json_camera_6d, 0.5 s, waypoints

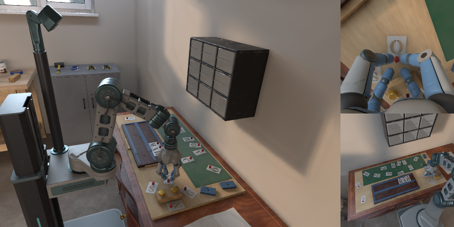R -5 292 1058, -4 90 43, 57 37 -73, 26, tips 0 -22 157, 22 0 157, 0 22 157, -23 0 157. Base. Camera 775, 4 -90 -43
{"arm": {"position": [-0.005, 0.292, 1.058], "rotation": [0.820, -0.211, 0.533, 0.571, 0.372, -0.731], "gripper": 0.026, "thumb": [0.000, -0.022, 0.157], "index": [0.022, 0.000, 0.157], "middle": [0.000, 0.022, 0.157], "ring": [-0.023, 0.000, 0.157]}, "base": [0.000, 0.000, 0.000]}

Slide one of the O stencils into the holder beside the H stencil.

{"arm": {"position": [-0.008, 0.314, 1.068], "rotation": [0.819, -0.212, 0.533, 0.572, 0.372, -0.731], "gripper": 0.026, "thumb": [0.000, -0.022, 0.157], "index": [0.023, 0.000, 0.157], "middle": [0.000, 0.023, 0.157], "ring": [-0.023, 0.000, 0.157]}, "base": [0.000, 0.000, 0.000]}
